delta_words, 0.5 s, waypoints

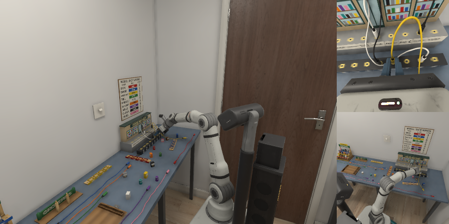R -109 562 1316, -67 69 27, 38 1 92, 10. Base. Camera 622, 0 27 96, 100 1 0

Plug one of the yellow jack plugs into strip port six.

R up 1 tipaway 0 open 15 B500500500
